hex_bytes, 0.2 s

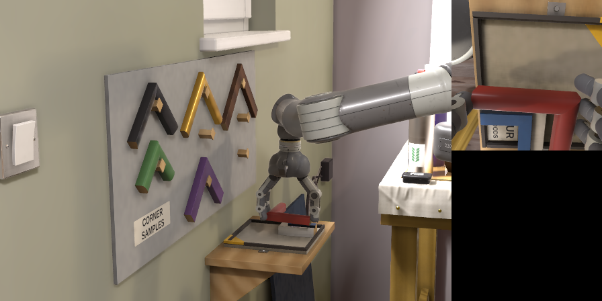R 166 544 1979, -2 100 -1, -94 -2 34, 121, tips 0 -73 176, 30 63 179, 0 71 178, -30 71 178. Camera 1517, 0 18 98, 100 2 0

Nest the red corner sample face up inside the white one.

8037FB87D8627D57E64E2800800800800800800800800800800800800
